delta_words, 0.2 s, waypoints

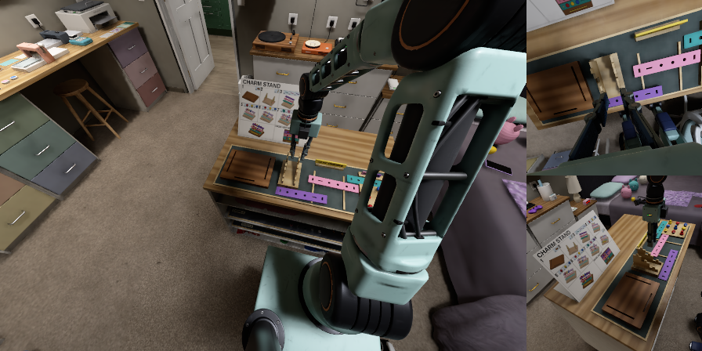R 142 540 471, 1 100 -1, 97 -1 -24, 28. Base. Camera 730, 0 83 56, 100 0 0

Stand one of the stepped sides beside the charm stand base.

R left 28 down 43 away 16 tipaway 0 B500500500
